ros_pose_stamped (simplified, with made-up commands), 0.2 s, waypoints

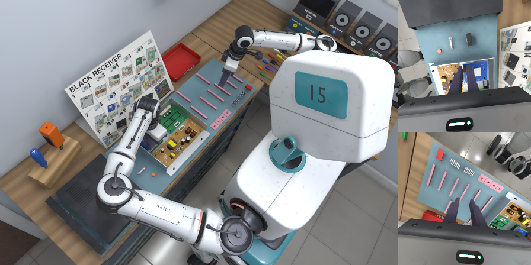R 456 -306 144, 8 4 -100, -39 92 0, 32. L 480 111 85, 0 0 -100, 100 4 0, 12. Base. Camera 108 455 1109, 23 -44 -87, -75 -65 14
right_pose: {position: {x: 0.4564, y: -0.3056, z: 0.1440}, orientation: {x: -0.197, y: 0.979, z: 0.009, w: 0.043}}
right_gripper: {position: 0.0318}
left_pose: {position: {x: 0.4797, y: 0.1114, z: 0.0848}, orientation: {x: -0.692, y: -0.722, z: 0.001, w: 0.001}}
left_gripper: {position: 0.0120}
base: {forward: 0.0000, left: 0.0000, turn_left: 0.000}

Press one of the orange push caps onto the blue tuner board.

right_pose: {position: {x: 0.4562, y: -0.3058, z: 0.1444}, orientation: {x: -0.197, y: 0.979, z: 0.009, w: 0.043}}
left_pose: {position: {x: 0.4794, y: 0.1107, z: 0.0847}, orientation: {x: -0.692, y: -0.722, z: 0.001, w: 0.000}}
left_gripper: {position: 0.0000}
base: {forward: -0.0001, left: 0.0000, turn_left: 0.000}
